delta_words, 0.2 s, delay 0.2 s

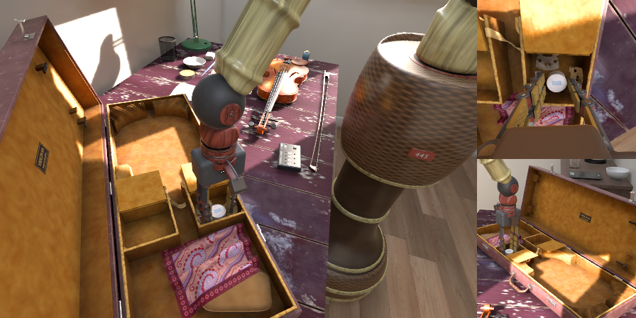R -17 477 344, 0 100 0, 88 0 47, 45. Camera 525, 4 68 73, 100 -6 0

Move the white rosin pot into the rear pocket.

R close 16
